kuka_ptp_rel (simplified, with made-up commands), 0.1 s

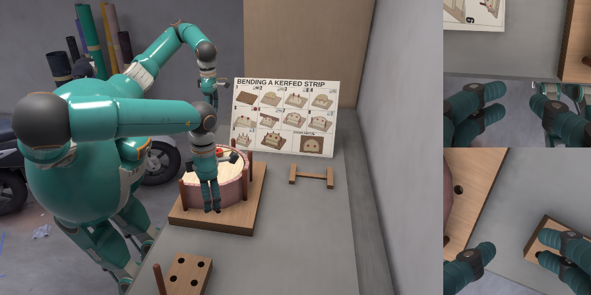R joints 142 68 -119 109 119 -71 113, 457 -196 195, 0 -2 -100, 51 -86 1, 38, tips 0 -28 146, 12 27 146, -12 27 146. L joints 140 103 -109 137 111 -85 147, 322 294 199, 0 0 -100, 1 -100 0, 21, tips 0 20 146, 12 -18 147, -12 -18 147. Torso joints 441. Base. Camera 675 -774 739, -24 81 -53, 97 25 -6

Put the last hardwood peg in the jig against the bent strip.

R: PTP_REL {A1 0.19, A2 4.20, A3 -0.55, A4 1.47, A5 -1.22, A6 -1.32, A7 -1.91}
R: GRIP(37.4)
